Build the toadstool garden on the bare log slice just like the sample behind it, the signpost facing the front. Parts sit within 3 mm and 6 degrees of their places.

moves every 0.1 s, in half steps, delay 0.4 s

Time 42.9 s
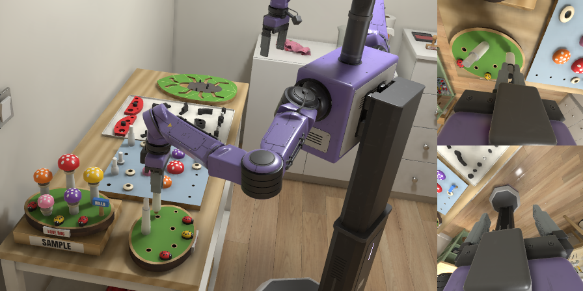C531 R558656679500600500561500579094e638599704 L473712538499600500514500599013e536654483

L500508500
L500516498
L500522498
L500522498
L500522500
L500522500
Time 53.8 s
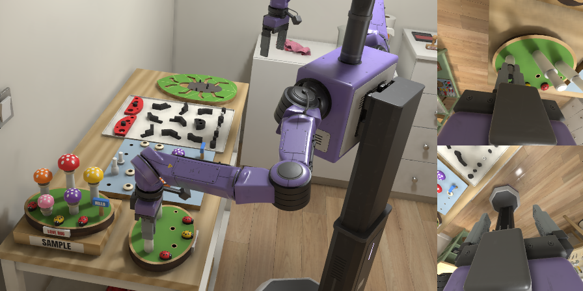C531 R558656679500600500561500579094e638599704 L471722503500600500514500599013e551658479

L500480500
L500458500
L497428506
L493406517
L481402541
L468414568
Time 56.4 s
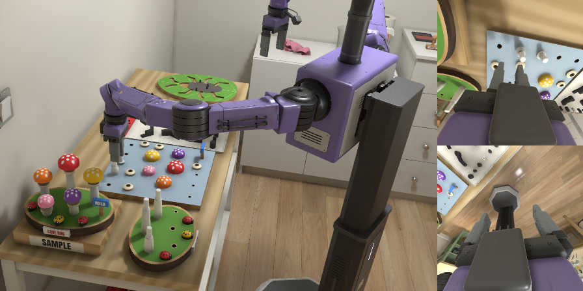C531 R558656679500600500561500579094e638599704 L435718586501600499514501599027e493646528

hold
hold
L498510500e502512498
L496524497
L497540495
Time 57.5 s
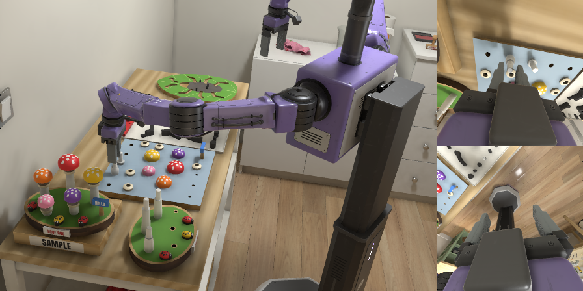C531 R558656679500600500561500579094e638599704 L432725591500600500514500599027e491650534

L500500500500502500473
hold
hold
hold
L500496500
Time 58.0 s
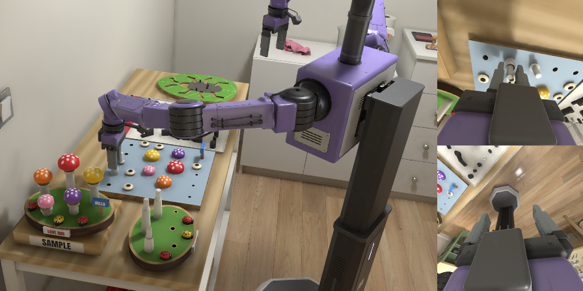C531 R558656679500600500561500579094e638599704 L432729591500600500514500599027e491651535

L500480500
L502460498
L509440493
L521430485
L547434465e520476428
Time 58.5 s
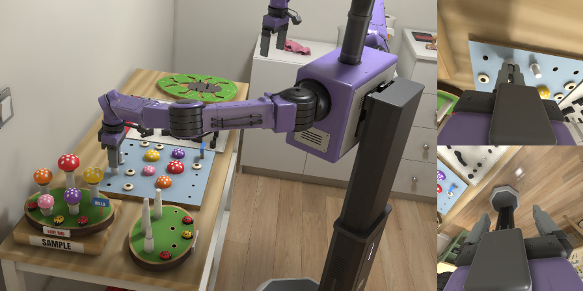C531 R558656679500600500561500579094e638599704 L432729591500600500515500599013e491651535

L571444443500500498500e535484405
L594460423e551492381
L609472411e564498375
L616482404
L618490403
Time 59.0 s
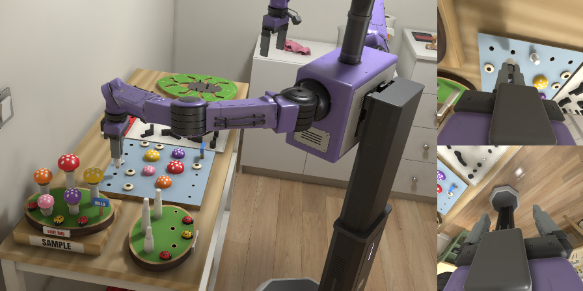C531 R558656679500600500561500579094e638599704 L436718588499600500515500599013e492647530

L618496403
L617498400
L613502396
L608508391
L595518383
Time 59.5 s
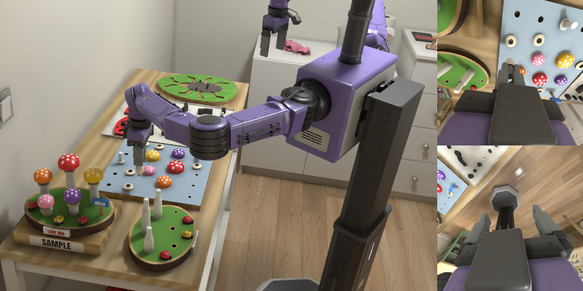C531 R558656679500600500561500579094e638599704 L457713570499600500514500599013e505646505

L578526376
L557536372
L536540374
L520538394
L510530420
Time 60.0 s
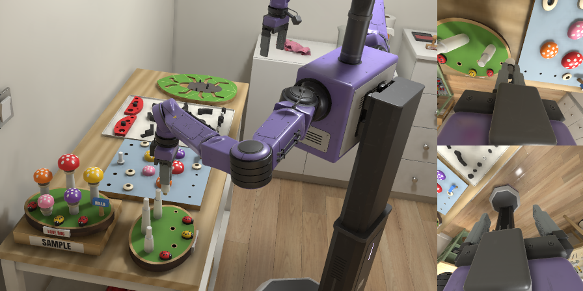C531 R558656679500600500561500579094e638599704 L479714549499600501514499599013e529650486

L504518454
hold
hold
L500500498
hold
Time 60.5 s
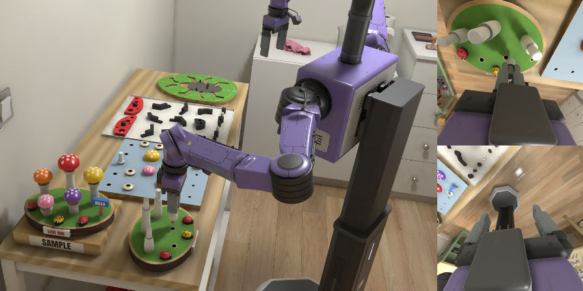C531 R558656679500600500561500579094e638599704 L485721528500600501515499599013e551652479

hold
L500506500
L500514500
L498520500
L498522500
L500522500
L500522500
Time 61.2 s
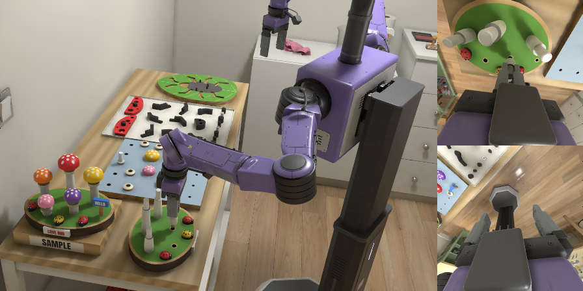C531 R558656679500600500561500579094e638599704 L485722526500600500514500599013e553653479

L500518500
hold
hold
hold
hold
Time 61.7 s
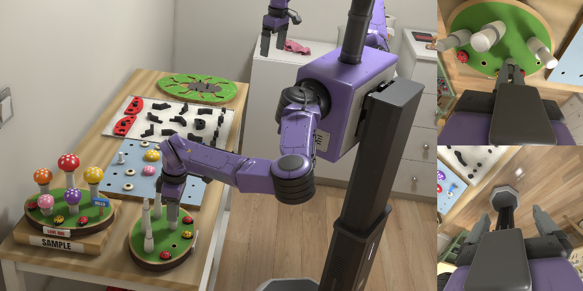C531 R558656679500600500561500579094e638599704 L485726526500600500514500599013e552653479

L500502500500500500511
hold
hold
hold
L500496500
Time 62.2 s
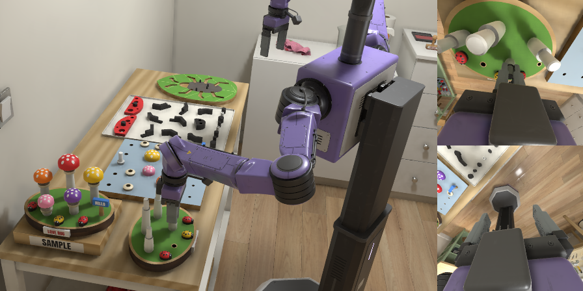C531 R558656679500600500561500579094e638599704 L485727526500600500514500599013e552653479

L500480500
L500458502
L499432508
L493414517
L481412541
L466420567
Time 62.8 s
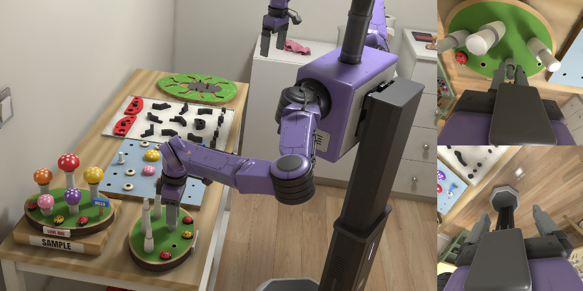C531 R558656679500600500561500579094e638599704 L485727526500600500515500599024e552653479

L449442597
L436464613
L426488623
L421504626
L419516626
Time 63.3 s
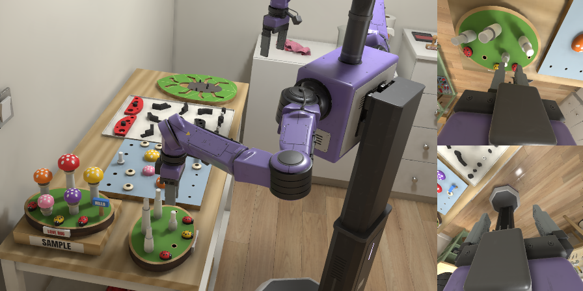C531 R558656679500600500561500579094e638599704 L482711531500600500514500599024e548650479

L420524624502498500503
L420530624
L420536622
L420538622500500502500
L420540622
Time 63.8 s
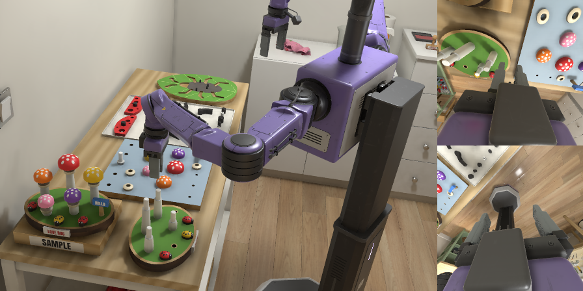C531 R558656679500600500561500579094e638599704 L468708554501600500514500599024e521647490

L420540622
Re500502500 L420542620e438516633
L423540617e450522637
L428538609e465524632
L442532589e479520612
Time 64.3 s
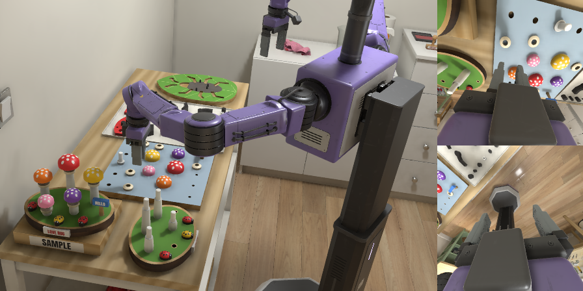C531 R558656679500600500561500579094e638599704 L452715579501600500514500599027e500646512

L456524565e489518585
L473514536
hold
hold
L498500500
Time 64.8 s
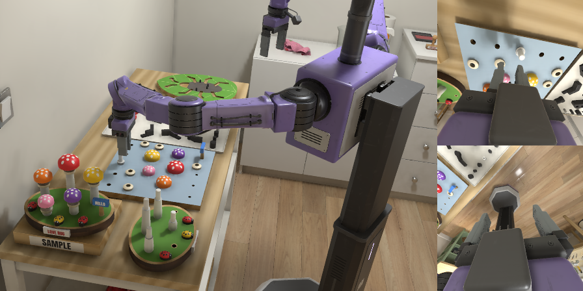C531 R558656679500600500561500579094e638599704 L438722602501600499514501599027e490650539

hold
hold
L500512500
L498524498
L498540498
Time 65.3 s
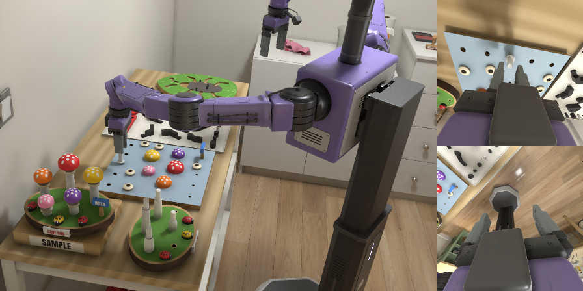C531 R558656679500600500561500579094e638599704 L435724606500600500514500599027e489651546

L498546498
L500544500
L500534500
L500520500
hold
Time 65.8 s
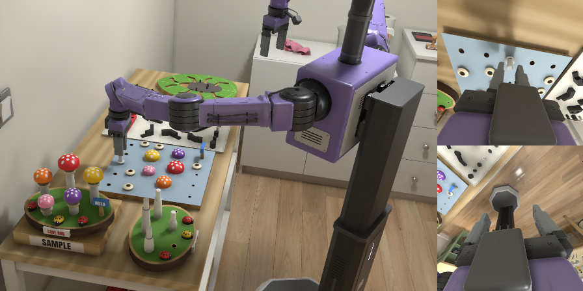C531 R558656679500600500561500579094e638599704 L435727606500600500514500599027e489652546

L500502500
L500500500500500500473
hold
hold
hold
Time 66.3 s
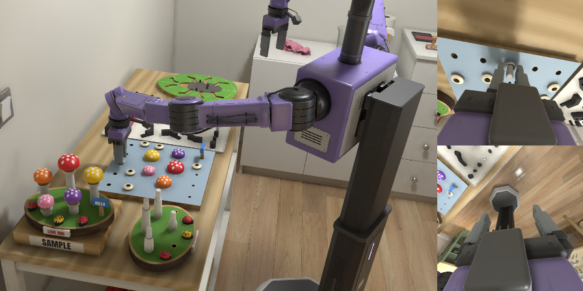C531 R558656679500600500561500579094e638599704 L434734606500600500514500599027e490655548

L500496500
L500480498
L502460498
L506438491e501474470
L512422478e502472454
L523416449
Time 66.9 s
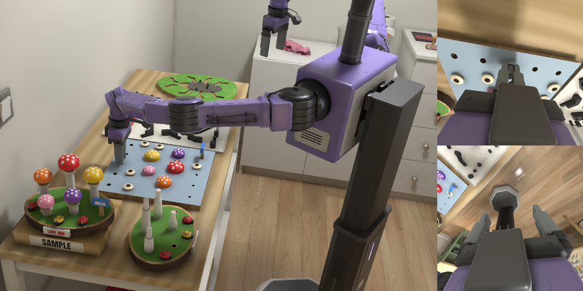C531 R558656679500600500561500579094e638599704 L434734606500600500514500599013e490655548

L538418421500500500500
L551426395
L559434380
L563444373
L565448371
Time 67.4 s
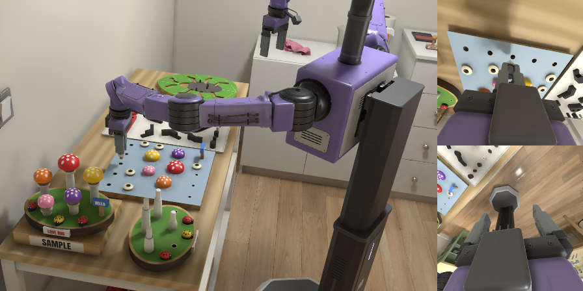C531 R558656679500600500561500579094e638600704 L436722604500600500514500599013e490650541

L565452369
L565456369
L568460368
L568464368e598518401
L570468366e607516407
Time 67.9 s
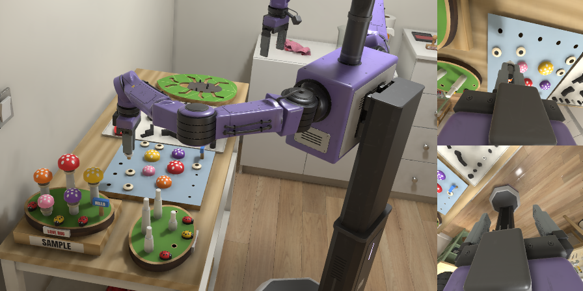C531 R558656679500600500561500579094e638600704 L447709581499600500514500599013e498645515

L570476366
L572492366
L573508369
L574534375
L573554381
